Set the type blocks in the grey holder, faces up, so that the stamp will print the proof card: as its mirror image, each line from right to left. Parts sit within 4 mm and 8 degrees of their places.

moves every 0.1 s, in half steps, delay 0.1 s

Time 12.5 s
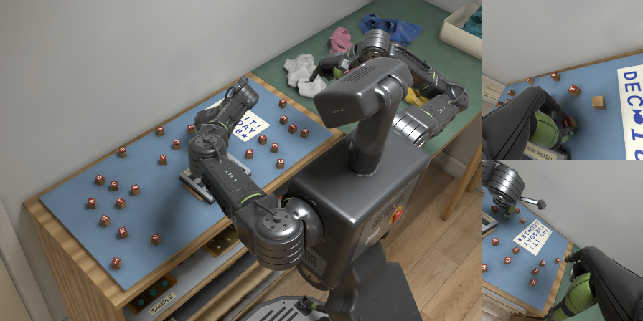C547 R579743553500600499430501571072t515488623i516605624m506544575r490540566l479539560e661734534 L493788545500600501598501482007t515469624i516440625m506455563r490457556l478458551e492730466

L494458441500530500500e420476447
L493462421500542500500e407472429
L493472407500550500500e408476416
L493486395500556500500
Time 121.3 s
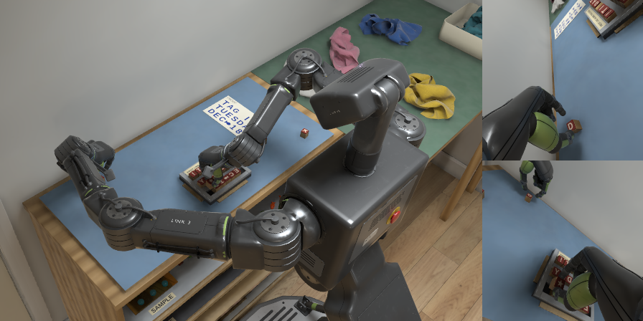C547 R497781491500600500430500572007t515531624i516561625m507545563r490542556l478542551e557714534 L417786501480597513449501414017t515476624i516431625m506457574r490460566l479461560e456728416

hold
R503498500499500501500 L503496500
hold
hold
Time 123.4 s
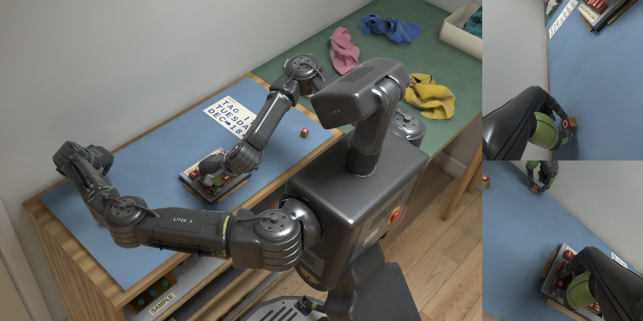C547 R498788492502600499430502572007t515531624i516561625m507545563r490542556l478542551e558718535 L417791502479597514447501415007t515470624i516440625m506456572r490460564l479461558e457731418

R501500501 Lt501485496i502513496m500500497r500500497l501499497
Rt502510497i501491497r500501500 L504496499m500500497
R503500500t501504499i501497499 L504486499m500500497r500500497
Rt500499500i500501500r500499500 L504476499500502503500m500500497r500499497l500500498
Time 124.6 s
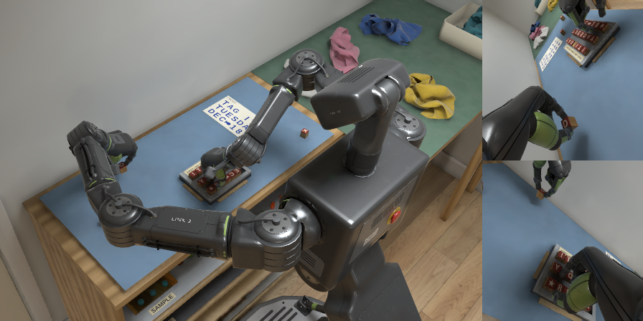C547 R502782496501600499434502575016t515525624i515568625m507544568r490541560l478540555e564714540 L441778505486597521418500443006t515470624i516440625m507456563r490459556l478459551e455725417

R582498588501526501500m500500502r500499504l500500502 L633498515500566500500
R587498594500528500500r500500502l500500502 L633498515499568499500e518506551
R589496595500528500500m500500502r500500502 L633498515499568499500e522502563
R586492595500528500500m500500502l501500502 L630498515499566499500e528502569
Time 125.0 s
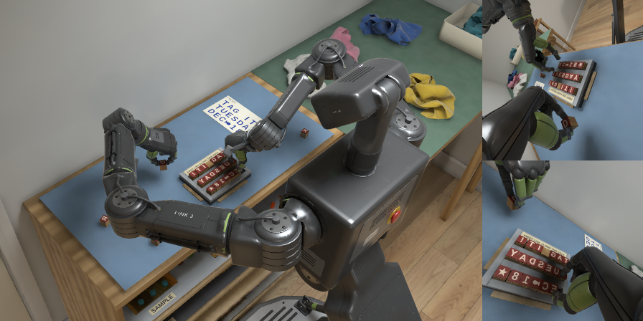C547 R519782516500600499450501586016t515525624i515568625m507544570r490540565l478539558e585712551 L470778508498597525400500491007t516470624i516440625m507455563r489457556l478458551e459726427

R587486596500530500500m500500502 L632498514499566499500e535502576
R587480594501530499500m500500502 L630498515499566499500
R587476594503528500500m499500502 L622498515500562500500
R586478592503528500500m499500502 L609498514500556500500
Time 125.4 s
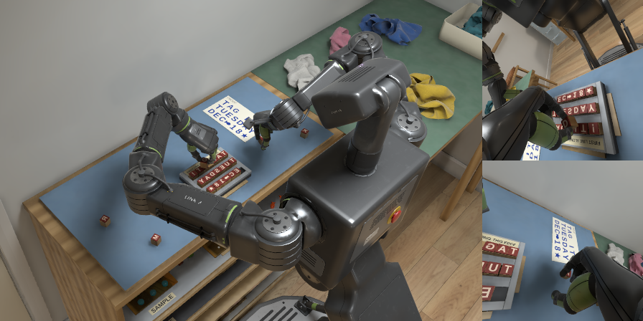C547 R538779537500600499470501595016t515525624i515568625m507544572r490540566l479539559e611710555 L499779512510597522409501541007t516470624i516440625m507455563r489457556l478458551e468727444

R582478588501528499500 L591498510499546499500
R572480578501524499500 L569498506499534499500e544494552
R552484556501518499500m500500501 L545506502501524499500e532498534
R532490534501510499500 L525514500501514499500
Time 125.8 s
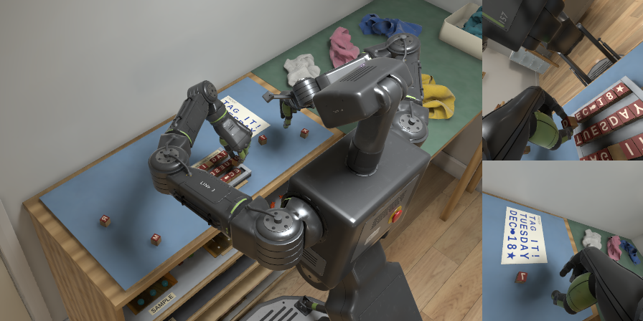C547 R556775556500600499489501599016t515525624i515569625m506543573r490540566l479539559e631710552 L518779515517597517426501568007t516470624i516440625m507455563r489457556l478458551e477727455

R511494514
R501496501500502500500 L501502499
Rt500500501
L500498497501500501500
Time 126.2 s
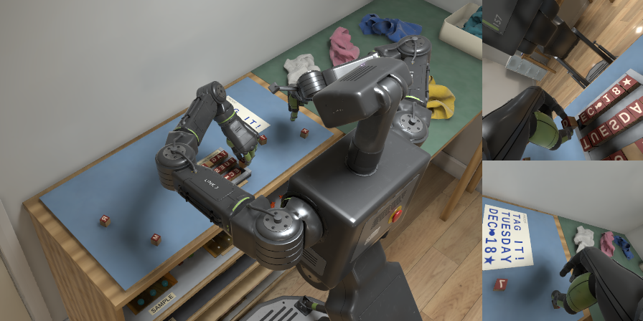C547 R558774559500600499492501600016t515525624i515569625m506543574r490540566l479539559e633710552 L520781515518597516429501571007t516470624i516440625m507455563r489457556l478458551e478728456

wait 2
R500498497
hold
R499498496 L499498496
R497498494 L497498494
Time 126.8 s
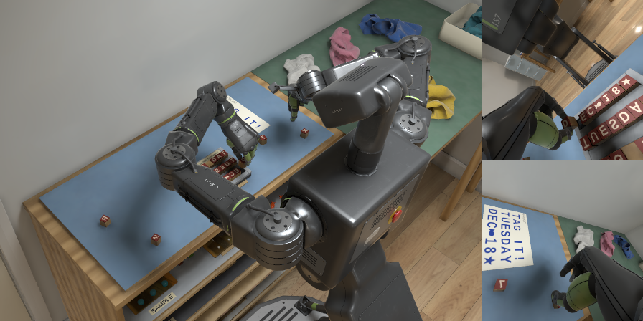C547 R558774559500600499492501600016t515525625i515569625m506543574r490540566l479539559e633710552 L520781515518597517429501571007t516470624i516440625m507455563r489457556l478458551e478728456

hold
hold
hold
L503500494503498506500
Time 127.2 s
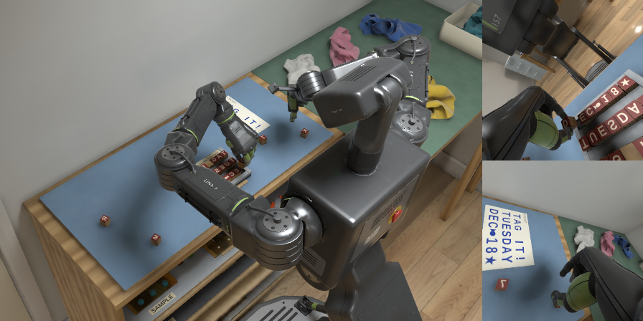C547 R558774559500600499492501600016t515525625i515569625m506543574r490540566l479539559e633710552 L520781514518597517429501571007t516470624i516440625m507455563r489457556l478458551e478728455

L504504493507496510500
R500496497 L500508494507496507500
L499510496
L496510493
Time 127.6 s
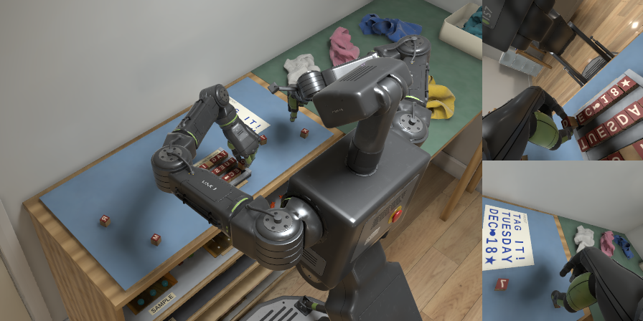C547 R558774559500600499492501600016t515525625i515569625m506543574r490540566l479539559e633710552 L520783514513597521428495569007t516470624i516440625m507455563r489457556l478458551e476728454

L494510492
L496512493
L500516494
L500516497
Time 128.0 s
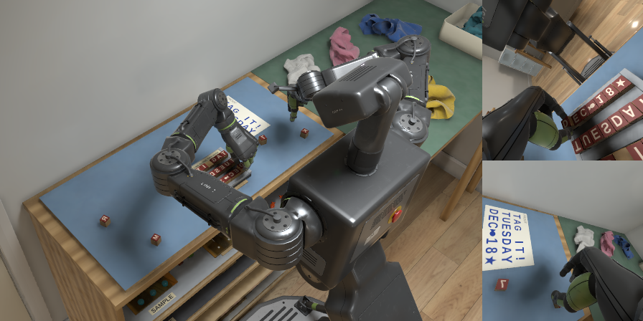C547 R558774559500600499492501600016t515525625i515569625m506543574r490540566l479539559e633710552 L519786513513597521428495569007t516470624i516440625m507455563r489457556l478458551e476730453

L501512499
L501506499
hold
hold
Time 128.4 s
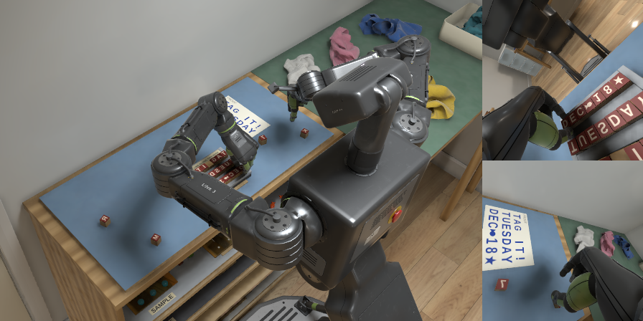C547 R558774559500600499492501600016t515525625i515569625m506543574r490540566l479539559e633710552 L519788513513597521428495569007t516470624i516440625m507455563r489457556l478458551e476731453

Lt501493498i501506498
L501500499503500500500t500499500i500501500
L501498499t500502500i500498500
L500494497500500500500t500504500i500496500
L500484497t500506500i499492500m500500502r500501502l500500501
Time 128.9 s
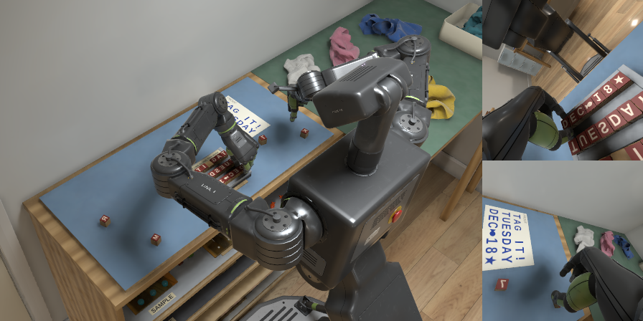C547 R558774559500600499492501600016t515525625i515569625m506543574r490540566l479539559e633710552 L519788513513597522428494569010t515472624i516438626m507455563r489457556l478458551e476731453

L499474496499498501500t500506500i499492500m500500504r501503503l500500503
L486472486499492501500t500502500i499495500m500501504r500501505l500501504e483480486
L467474474499484501500m500502508r500501503l501502506e467480468
L436482454497468500500t500498500m500502505r500499505e445488433
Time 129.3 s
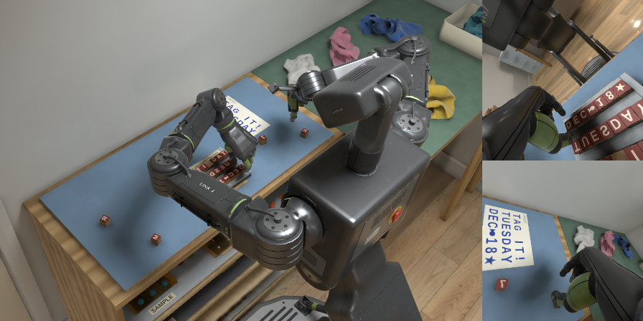C547 R558774559500600499492501600016t515525625i515569625m506543574r490540566l479539559e633710552 L516782511510597521424494564018t515476624i515431626m507456568r490459560l478459555e472727449

L409492436497454500500m500501504r500501505e432494403
L393496426496446501500m499500502r500501505l501501502e435496386
L387492421494442500500r500500502e445494376
L386480419494442500500m500500502r500500501e457488375
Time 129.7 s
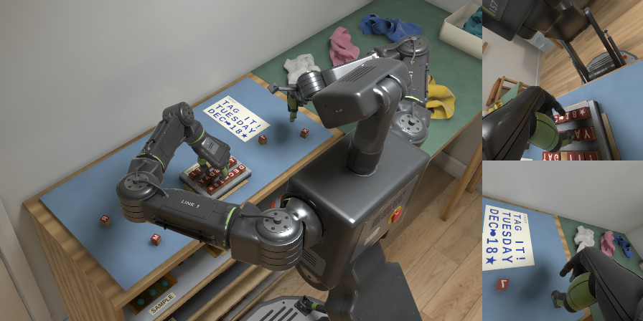C547 R558774559500600499492501600016t515525625i515569625m506543574r490540566l479539559e633710552 L493781496502598521405495530016t515475624i515431626m506457572r490460566l479461559e458726424

L386472419494442500500m500499502e470482376
L384468421493440499500e482478381
L384470421493440499500e492480394
L390470424493444499500e500482405
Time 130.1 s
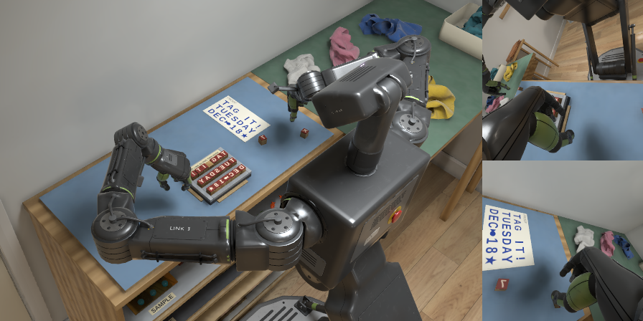C547 R558774559500600499492501600016t515525625i515569625m506543574r490540566l479539559e633710552 L467775478494599515401496485016t515475624i515430626m506457574r490460566l479461559e453722397

L402472432496450499500e506484419
L427480451497464500500
L457488472497478500500
L481492488
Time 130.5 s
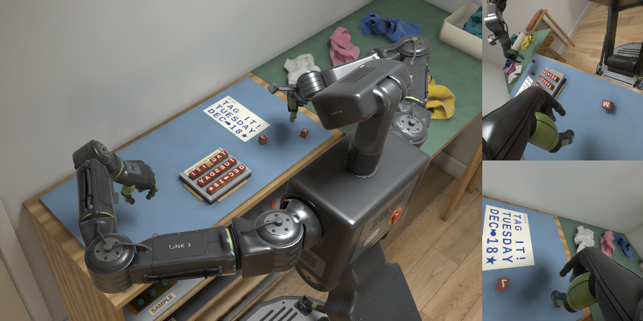C547 R558774559500600499492501600016t515525625i515569625m506543574r490540566l479539559e633710552 L450771467492599510410497457016t515475624i515430626m506457574r490460566l479461559e454719385

L496496496500498500500
hold
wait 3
L503498500
L504498501
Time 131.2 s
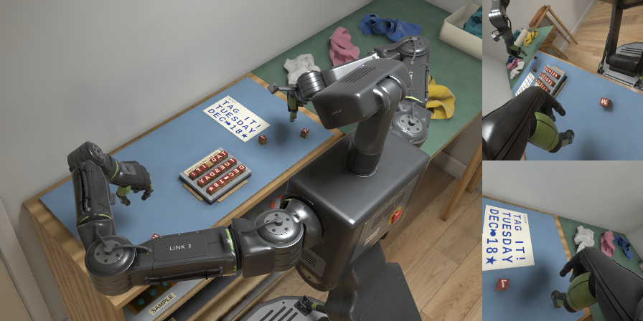C547 R558774559500600499492501600016t515525625i515569625m506543574r490540566l479539559e633710552 L449770466492599510410497456016t515475624i515430626m506457574r490460566l479461559e454719384

hold
hold
hold
hold
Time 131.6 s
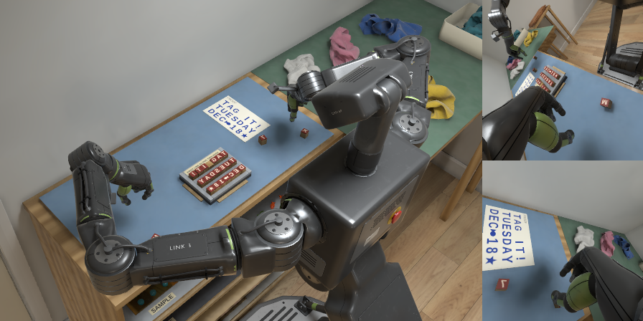C547 R558774559500600499492501600016t515525625i515569625m506543574r490540566l479539559e633710552 L450770467492599510410497456016t515475624i515430626m506457574r490460566l479461559e454719384

hold
hold
hold
hold
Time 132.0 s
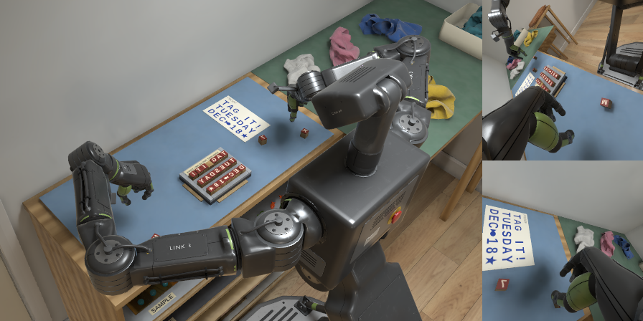C547 R558774559500600499492501600016t515525625i515569625m506543574r490540566l479539559e633710552 L450770467492599510410497456016t515475624i515430626m506457574r490460566l479461559e454719384

hold
hold
hold
hold
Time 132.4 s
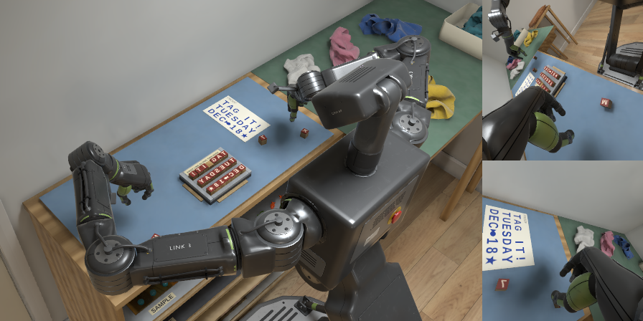C547 R558774559500600499492501600016t515525625i515569625m506543574r490540566l479539559e633710552 L450770467492599510410497456016t515475624i515430626m506457574r490460566l479461559e454719384

done
